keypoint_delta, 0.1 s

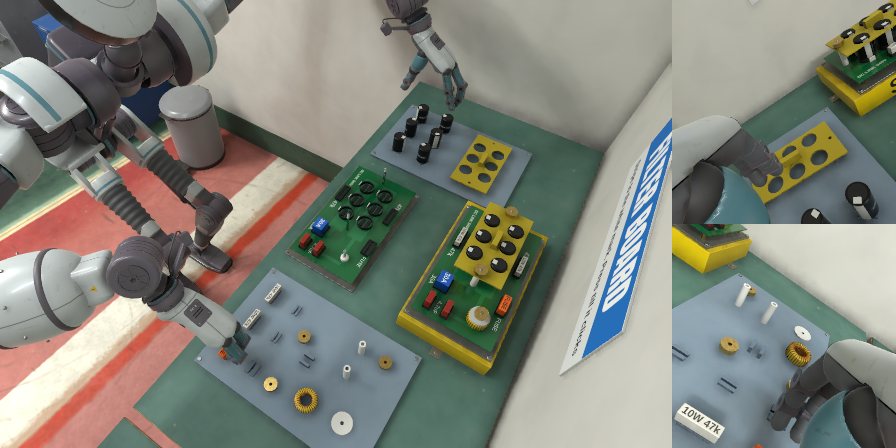R -213 856 322, -1 100 0, 84 1 -54, 35, tips 22 30 153, 34 86 154, 9 86 154. L 264 748 977, 0 100 -1, -84 0 54, 119, tips 21 14 152, 30 -130 154, 6 -130 154. Base. Camera 1721, 1 81 58, 100 -2 0

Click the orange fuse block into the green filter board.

R500506500504500498496500502t500500500i500500500m500499500 L500500500 B500500500
